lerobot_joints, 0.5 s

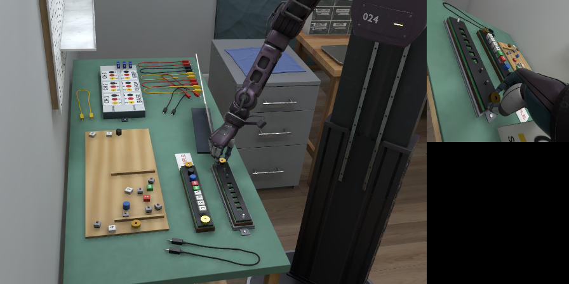R joints -40 29 -1 75 -75 -1 112, 150 -360 44, 1 0 -100, 98 -20 1, 12, tips 12 21 105, 13 56 106, 6 37 62, -8 33 55, -18 33 50. Torso joints 910. Base. Camera 1223 226 896, -73 -42 -54, -54 84 7
{"j1.pos": -39.6, "j2.pos": 28.9, "j3.pos": -1.5, "j4.pos": 75.0, "j5.pos": -74.7, "j6.pos": -1.3, "j7.pos": 112.5, "grip.pos": 15, "thumb_x.pos": 12.2, "thumb_y.pos": 21.4, "thumb_z.pos": 104.7, "index_x.pos": 12.7, "index_y.pos": 55.8, "index_z.pos": 105.9, "middle_x.pos": 5.6, "middle_y.pos": 36.9, "middle_z.pos": 62.2, "ring_x.pos": -8.4, "ring_y.pos": 33.4, "ring_z.pos": 55.4, "little_x.pos": -18.1, "little_y.pos": 32.7, "little_z.pos": 49.7, "t1.pos": 909.6, "forward.pos": 0.0, "left.pos": 0.0, "turn_left.pos": 0.0}

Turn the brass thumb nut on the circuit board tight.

{"j1.pos": -37.2, "j2.pos": 29.8, "j3.pos": -12.3, "j4.pos": 82.1, "j5.pos": -38.3, "j6.pos": -35.8, "j7.pos": 109.6, "grip.pos": 0, "thumb_x.pos": 13.6, "thumb_y.pos": 38.4, "thumb_z.pos": 99.5, "index_x.pos": 14.7, "index_y.pos": 39.7, "index_z.pos": 100.5, "middle_x.pos": 5.6, "middle_y.pos": 36.9, "middle_z.pos": 59.2, "ring_x.pos": -8.3, "ring_y.pos": 33.4, "ring_z.pos": 52.3, "little_x.pos": -17.1, "little_y.pos": 32.7, "little_z.pos": 47.7, "t1.pos": 909.6, "forward.pos": 0.1, "left.pos": 0.1, "turn_left.pos": 0.0}
